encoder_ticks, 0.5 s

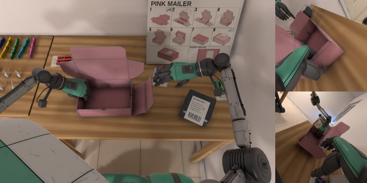R joints 42 51 -22 80 115 -88 -86, 506 -260 131, 11 40 -91, -8 92 39, 86, tips 15 -5 124, 21 94 125, 4 99 125, -12 96 122, -28 86 109. L joints 55 44 -58 92 88 -64 -64, 499 110 19, 14 -1 -99, 8 100 0, 3, tips 16 -33 123, 19 -52 124, 4 -51 123, -12 -50 120, -27 -52 108. Torso joints 221. Base. Camera 110 -143 781, 49 0 -87, 0 -100 0
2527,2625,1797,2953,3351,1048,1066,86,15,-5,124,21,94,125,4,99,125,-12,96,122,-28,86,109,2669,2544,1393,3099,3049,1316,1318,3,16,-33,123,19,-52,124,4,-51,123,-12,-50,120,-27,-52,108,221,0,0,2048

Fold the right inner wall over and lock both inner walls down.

2515,2501,1789,2756,3431,1013,896,56,15,12,124,21,80,125,4,83,125,-12,82,121,-28,83,109,2664,2540,1390,3087,3050,1319,1308,0,18,-56,114,20,-39,119,5,-45,120,-12,-48,119,-27,-52,109,220,0,0,2048
